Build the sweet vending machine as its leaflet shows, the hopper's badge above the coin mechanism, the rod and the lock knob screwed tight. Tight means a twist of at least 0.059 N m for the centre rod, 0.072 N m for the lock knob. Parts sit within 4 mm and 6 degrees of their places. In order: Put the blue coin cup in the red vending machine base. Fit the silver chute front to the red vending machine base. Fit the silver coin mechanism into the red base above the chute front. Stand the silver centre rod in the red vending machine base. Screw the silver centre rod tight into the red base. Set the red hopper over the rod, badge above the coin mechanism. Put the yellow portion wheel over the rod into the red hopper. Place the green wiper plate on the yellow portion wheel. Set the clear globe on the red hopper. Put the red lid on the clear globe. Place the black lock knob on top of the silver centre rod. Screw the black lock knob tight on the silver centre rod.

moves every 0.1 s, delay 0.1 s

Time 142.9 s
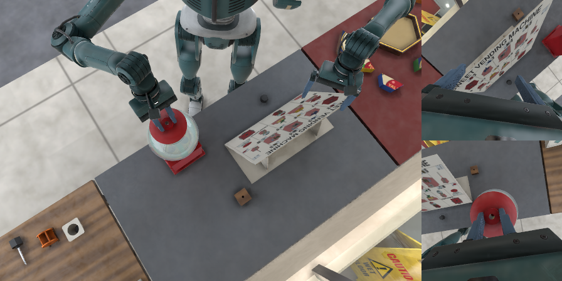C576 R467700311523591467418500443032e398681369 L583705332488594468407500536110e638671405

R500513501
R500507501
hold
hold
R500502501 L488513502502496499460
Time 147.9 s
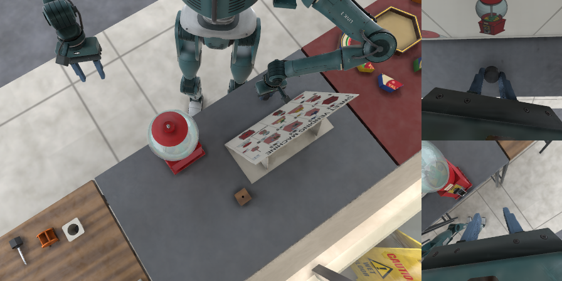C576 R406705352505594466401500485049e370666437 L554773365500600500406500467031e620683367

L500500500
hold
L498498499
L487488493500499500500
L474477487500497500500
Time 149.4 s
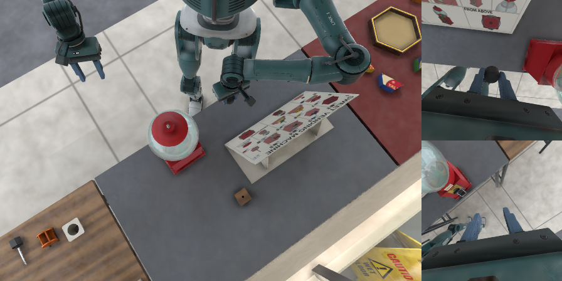C576 R406706352505594466401500485049e370667437 L509728344501600500411501455031e583665341

L457456479499496501500
L458457479499496501500
L458458479499496500500
L457458478500496500500
L456460478500497500500
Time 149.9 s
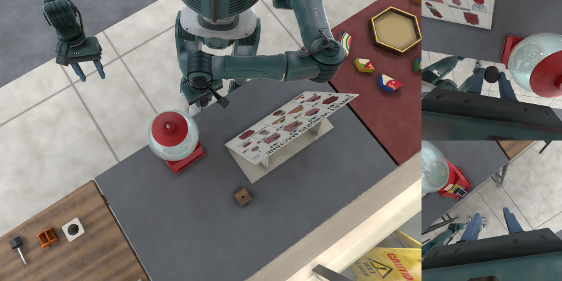C576 R406705352505594466401500485049e370667437 L486705333501600501414501449031e561654339

L455462478499497500500
L454466477499496500500
L454473477499496500500
L462490481498497500500
L474506486498498501500
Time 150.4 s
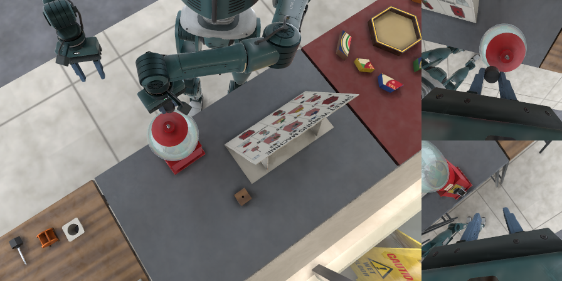C576 R406705352505594466401500485049e370667437 L463690323501600501417502444031e533648346

R501500500 L487510491
hold
hold
hold
L507503489
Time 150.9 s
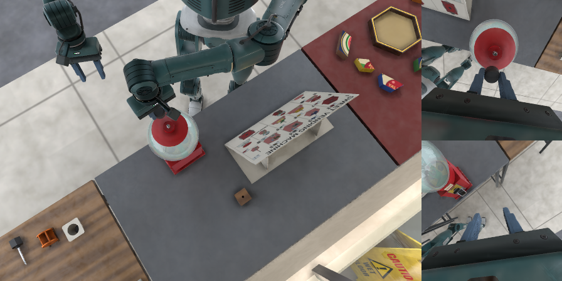C576 R406705352505594466401500485049e370667437 L460692321500600500418500443031e529650347

L514506479
L515508479
L510508487
L504507495
L500506499500500499500
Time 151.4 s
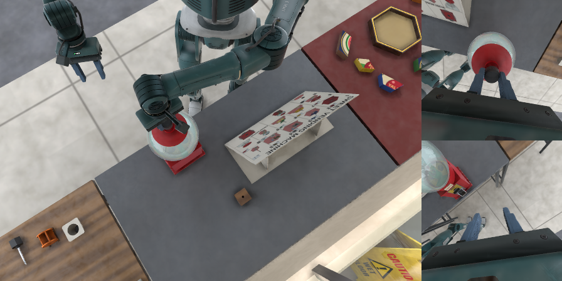C576 R406705352505594466401500485049e370667437 L465696313500600500418500443031e532652345

L499506500
L499506500
L499508500
L499507500
hold
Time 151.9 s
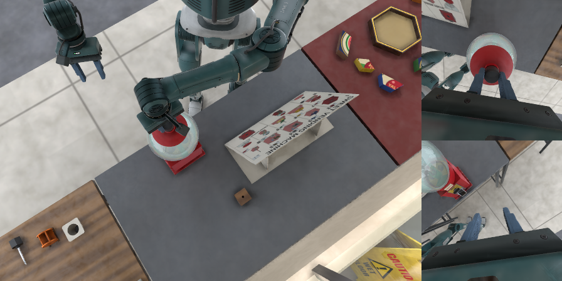C576 R406705352505594466401500485049e370667437 L465699313501600500418501443031e532653345

hold
hold
L498504501500523500500
L498504501501547500500
L498504501501557500500
L498504501501558499500
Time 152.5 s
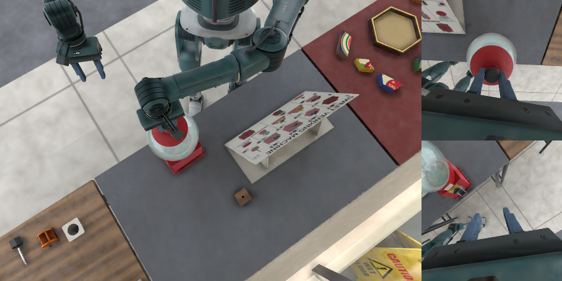C576 R406705352505594466401500485049e370667437 L465699313500600500402500481031e532654345

L498504501502559499500
L498504501502559498500
L498504501501558498500
L498504501501558499500
L498504502501559499500
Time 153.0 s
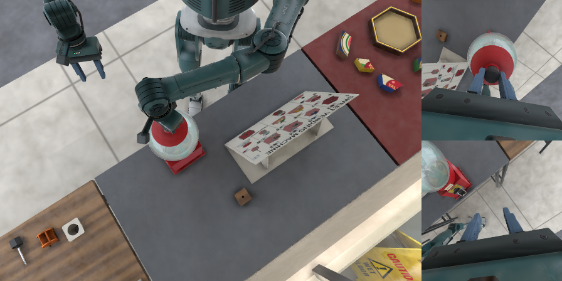C576 R406705352505594466401500485049e370667437 L465699313500600499434500575031e532655344

L498504502501559498500
L498504502501559498500
L497504502501558499500
L498504502502558499500
L498504502502558499500
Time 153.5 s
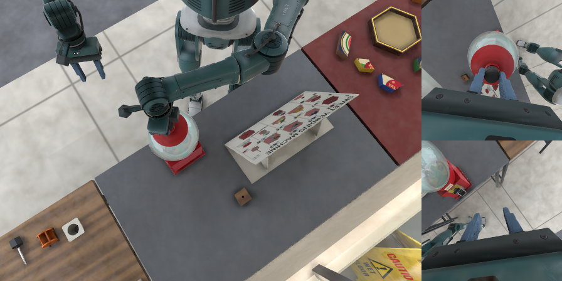C576 R406705352505594466401500485049e370667437 L465699313500600499532501595031e532656344

L498504502502559499500
L498504503502559499500
L498504503502559498500
L498504503502558498500
L498504502502559498500
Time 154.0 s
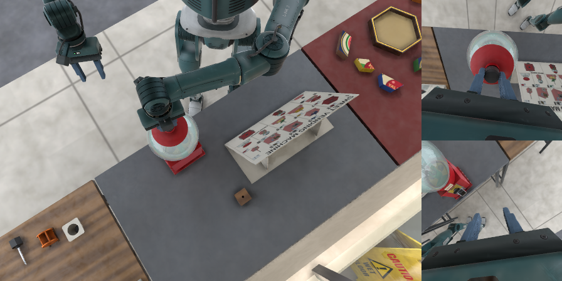C576 R406705352505594466401500485049e370667437 L465699313499600499598501520031e533657344

L499503502502559498500
L499503502502559498500
L499503502501554498500
L499503502501536498500
hold
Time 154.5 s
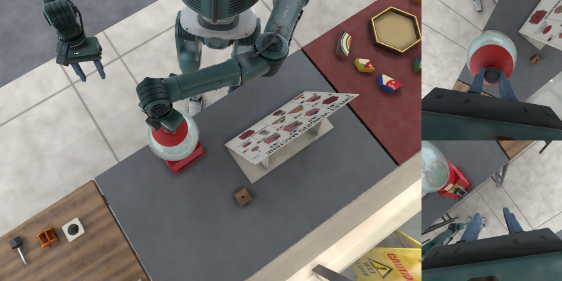C576 R406705352505594466401500485049e370667437 L465699313499600500570500429031e533657344

L498503502500503499500
hold
hold
L498503502500501499514
L498503502500501499513
hold
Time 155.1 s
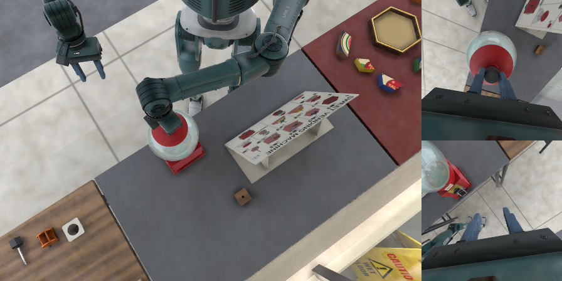C576 R406705352505594466401500485049e370667437 L465700313500600500565500424038e532658344

hold
L501500500500496500500
L501500500500477501500
L500500499499456501500
L500500499499446500500
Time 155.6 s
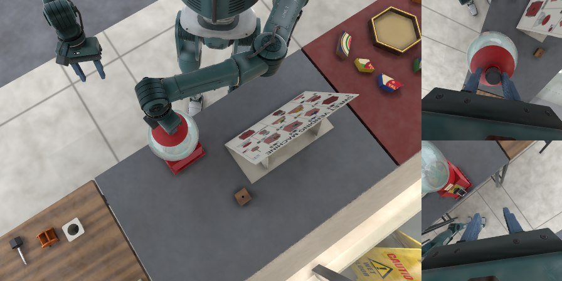C576 R406705352505594466401500485049e370667437 L465700313500600500580500441043e532657344

L499499500499444500500
L500499500499443501500
L500499500499443501500
L500500499499443501500
L500500499499443501500
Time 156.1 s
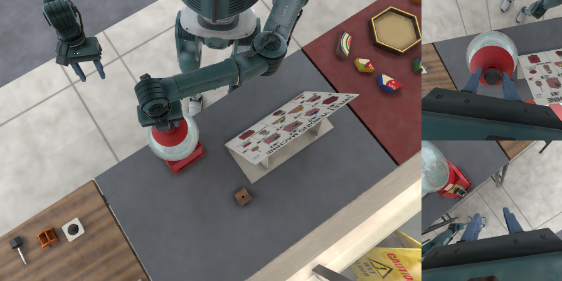C576 R406705352505594466401500485049e370667437 L465700313500600500593500538043e532657344

L500500499499444501500
L500499499499444501500
L500500500499444501500
L500500500499443501500
L501500500499443501500
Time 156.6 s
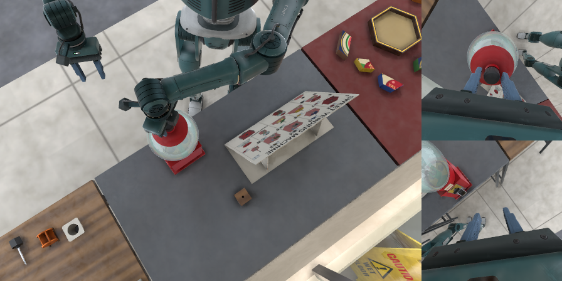C576 R406705352505594466401500485049e370667437 L464700313500600500505500600043e532656344

L501499500499444501500
L500500500499444501500
L500500500499444500500
L500500500500444500500
L500500500499443501500
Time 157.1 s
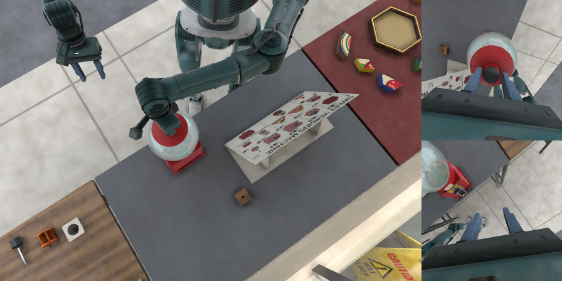C576 R406705352505594466401500485049e370667437 L465699313501600500418500557043e532655345

L500500500499443501500
L500500500499444501500
L500500500499444501500
L500500500499444501500
L500500500499443501500
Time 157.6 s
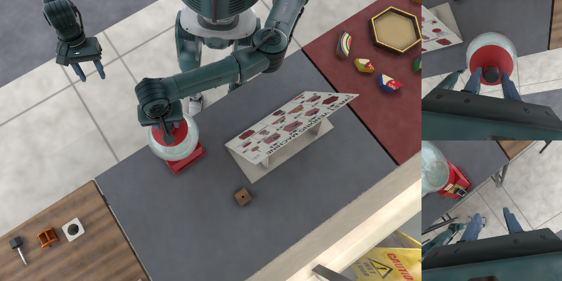C576 R406705352505594466401500485049e370667437 L465699313500600500405500469043e532654345

L500500500499444500500
L500500500500444500500
L500500500500447501485
L500500500499466501500
hold
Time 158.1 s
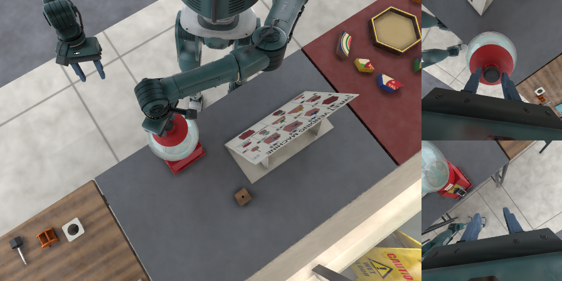C576 R406706352505594466401500485049e370667437 L465699313500600500473500404036e532652345

L500500500500498500500
L500500500500504500500
L500500500500523500496
L500500500501544499500
L500500500501555499500
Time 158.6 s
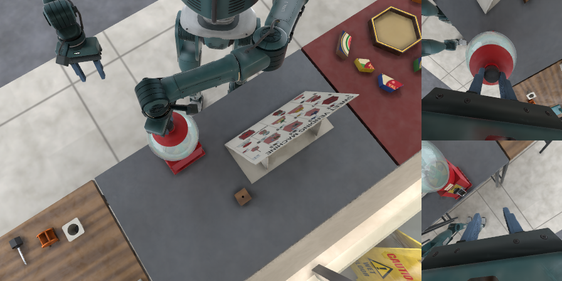C576 R406705352505594466401500485049e370667437 L465699313500600500457500410031e532653345

L500500500501557499500
L500500499501557499500
L500500499501558499500
L500500499501557499500
L499500499501557499500
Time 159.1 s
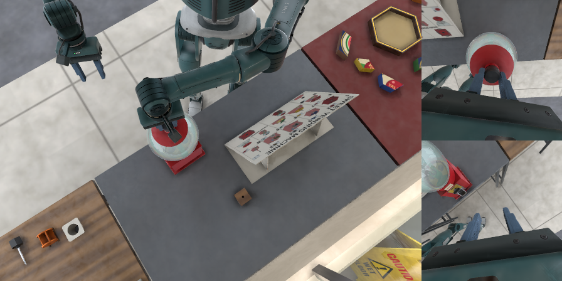C576 R406705352505594466401500485049e370667437 L465700313500600500400500492031e533654344

L499500499501556499500
L499500499500557499500
L498500499500557499500
L498500499500557499500
L498500500500557499500
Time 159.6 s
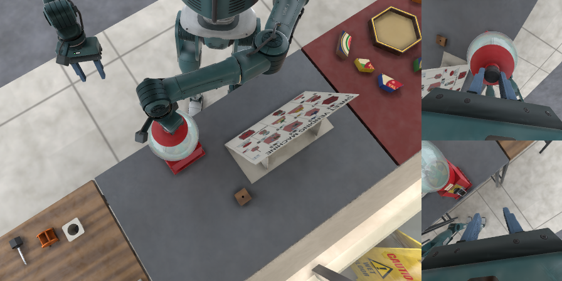C576 R406705352505594466401500485049e370667437 L465700313500600500442500581031e532655344

L497500500501557499500
L497500500501557499500
L497500500501558500500
L497500501501557500500
L497500501502557500500
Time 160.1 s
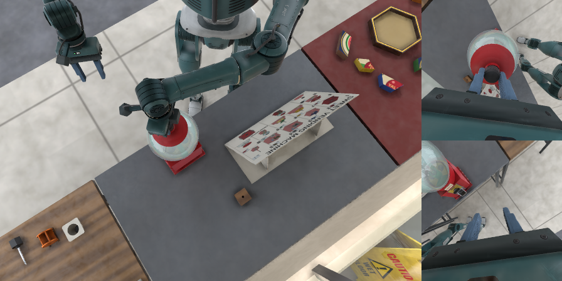C576 R406705352505594466401500485049e370667437 L465700312501600499541500591031e532656344

L497500501502557500500
L497500502502557499500
L498500502501558499500
L498500502502558499500
L498500502502557499500
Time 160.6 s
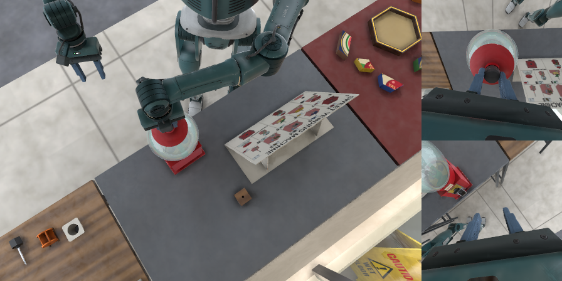C576 R406705352505594466401500485049e370667437 L465700312500600499599501511031e533657344

L499500502501557498500
L499500502501557499500
L499500502501554499500
L499500502501535499500
hold
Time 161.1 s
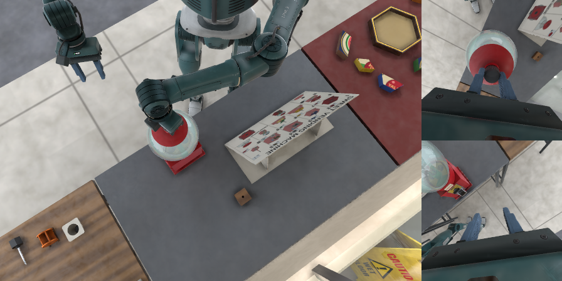C576 R406706352505594466401500485049e370667437 L465700312500600500562500421031e532658344

hold
hold
L500500501500500500515
L500500501500500500512
hold
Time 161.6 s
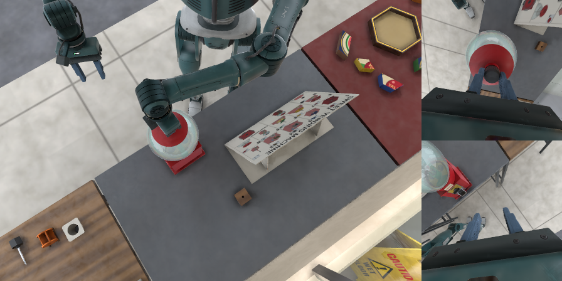C576 R406705352505594466401500485049e370667437 L465700313500600500560500420043e532658344

L500500500
L500500500500486500500
L500500500499463500500
L500500500499447500500
L500500500499441501500
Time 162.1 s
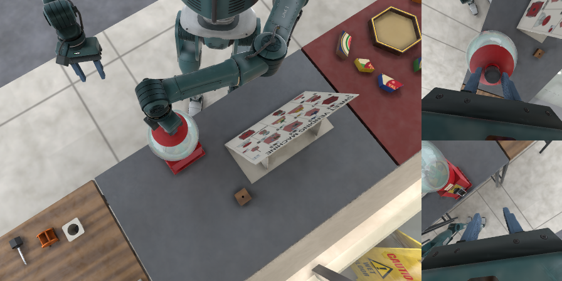C576 R406705352505594466401500485049e370667437 L465700313500600500583500445043e532657344

L500500500499439501500
L500500500499440501500
L500500500499440501500
L500500499499439501500
L500500499499440501500
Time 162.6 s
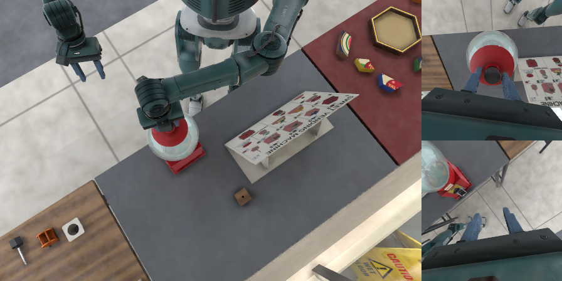C576 R406705352505594466401500485049e370667437 L465700313500600500587500549043e532657344

L500500500499440501500
L500500500499440501500
L500499500499440501500
L500500500499440501500
L500500500499439501500
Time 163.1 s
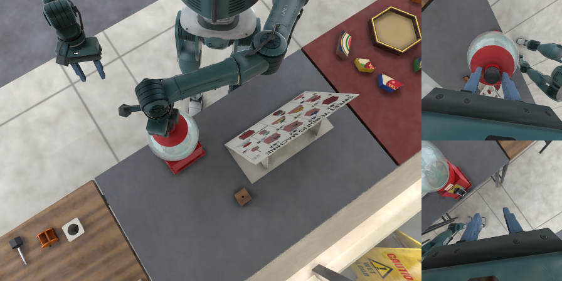C576 R406705352505594466401500485049e370667437 L465700313500600500497500600043e532656344

L500500500499439501500
L500500500499441501500
L500500500499441501500
L500500500499439501500
L500500500499440501500
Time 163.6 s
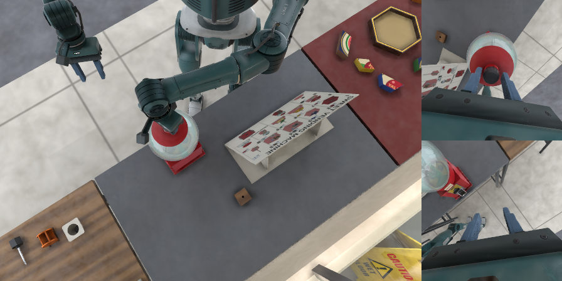C576 R406705352505594466401500485049e370667437 L465700313500600500410500543043e532655344

L500500500499440501500
L500500499500440501500
L500500500500439501500
L500500500499439500500
L500500500499440500500
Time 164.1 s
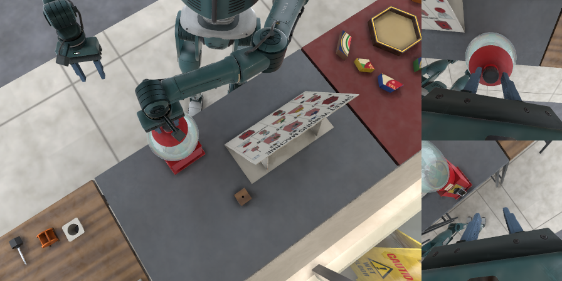C576 R406706352505594466401500485049e370667437 L465700313500600500421500439043e532653345

L500500500499453501485
L500500500500476501500
hold
hold
L500500499500513499500
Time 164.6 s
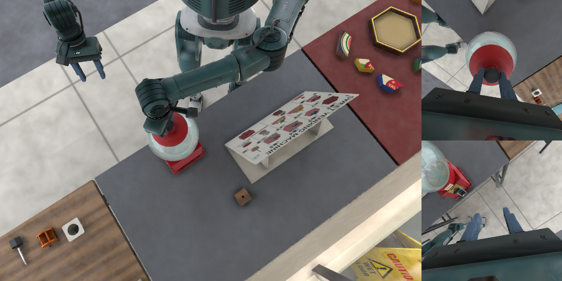C576 R406705352505594466401500485049e370667437 L465700313500600500463500407032e532653345

L500500499500536499495
L500500499501554499500
L500500499501560499500
L500500499501560499500
L500500499501561499500
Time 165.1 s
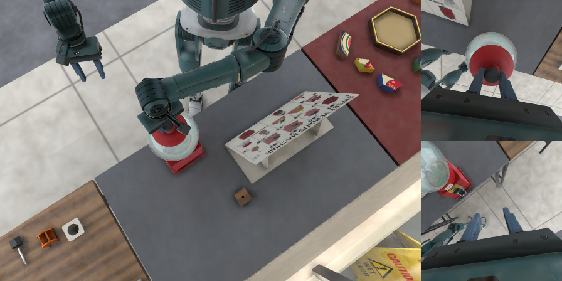C576 R406705352505594466401500485049e370667437 L465700313500600500409500458032e533654344

L499500499501561499500
L499500499501560498500
L499500499501561498500
L499500498501562499500
L498500499500560499500
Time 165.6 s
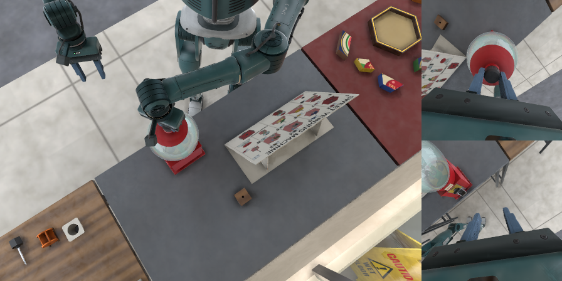C576 R406705352505594466401500485049e370667437 L465700313500600501428500569032e532655344

L498500499500560499500
L498500499501561500500
L498500499501561500500
L498500500501561500500
L497500500501561499500
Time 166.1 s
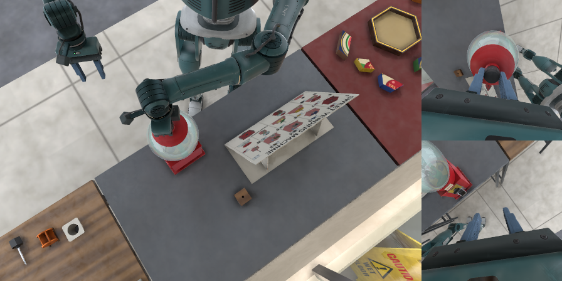C576 R406705352505594466401500485049e370667437 L465700313500600500527500596032e533656344

L497500500501560499500
L498500500502560499500
L498500501502561499500
L498500501502561499500
L498500501502561499500
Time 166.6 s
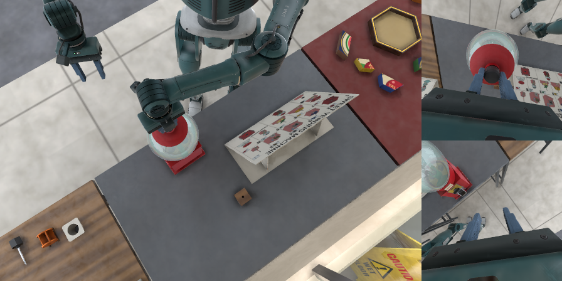C576 R406705352505594466401500485049e370667437 L465700312500600499595500532032e533657344

L498500501502562499500
L499500501501561499500
L499500501501561498500
L499500501501548498500
L499500501500524499500
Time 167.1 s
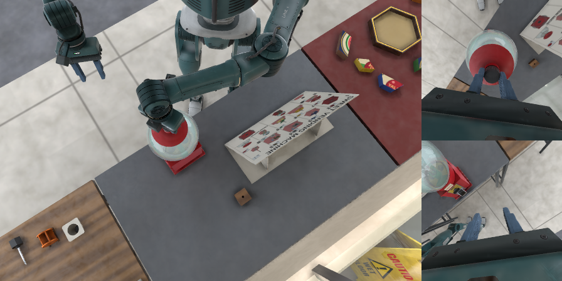C576 R406705352505594466401500485049e370667437 L465700312500600500573500432032e532658344

hold
hold
L499500500500500500515
L499500500500500500511
L500500500
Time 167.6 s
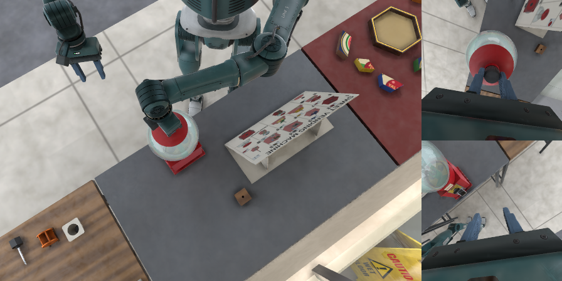C576 R406705352505594466401500485049e370667437 L464700313500600500564501424040e532658344

hold
L501500500499496500500
L500500500499476500500
L500500500499454500500
L500499500500443500500
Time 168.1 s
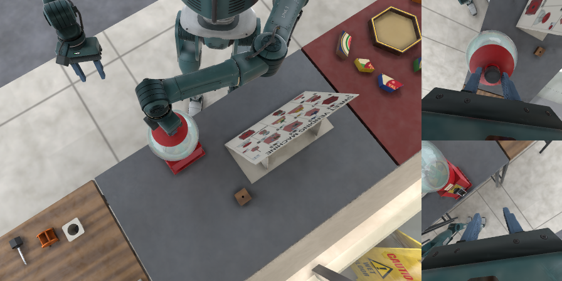C576 R406705352505594466401500485049e370667437 L465700313500600500580500440043e532657344

L500499500499441501500
L500500500499440501500
L500500500499441501500
L500500500499441501500
L500500500499441501500
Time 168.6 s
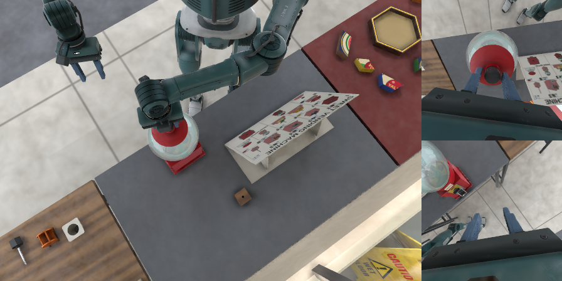C576 R406705352505594466401500485049e370667437 L465700313500600500586500551043e532657344

L500500500499441501500
L500500499499442501500
L500500500499440501500
L500500500499440501500
L500500500499441501500
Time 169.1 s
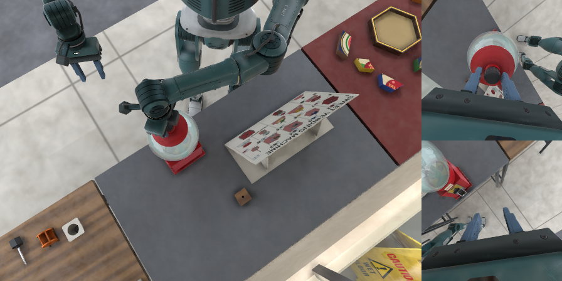C576 R406705352505594466401500485049e370667437 L465700313500600500495500600043e532656344

L500500500499441501500
L500500500499441500500
L500500500499441500500
L500500500499441501500
L500500500499441501500
